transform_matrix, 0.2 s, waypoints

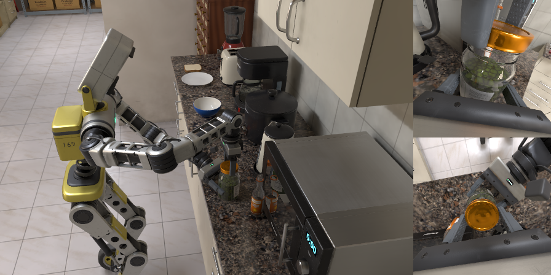R 533 -266 144, 0 -1 -100, -6 100 -1, 70. L 534 -270 47, 57 -76 -32, -80 -60 0, 83. Camera 252 -1388 1042, 14 82 -55, 99 -17 0
right matrix: -0.998 -0.059 -0.001 0.533 -0.059 0.998 -0.006 -0.266 0.001 -0.006 -1.000 0.144; gripper: 0.070
left matrix: 0.191 -0.802 0.566 0.534 -0.254 -0.597 -0.761 -0.270 0.948 0.002 -0.318 0.047; gripper: 0.083

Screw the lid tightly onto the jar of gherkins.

right matrix: -0.999 -0.052 -0.005 0.531 -0.052 0.999 -0.004 -0.267 0.006 -0.004 -1.000 0.142; gripper: 0.060
left matrix: 0.192 -0.802 0.566 0.534 -0.253 -0.598 -0.761 -0.270 0.948 0.003 -0.318 0.047; gripper: 0.073
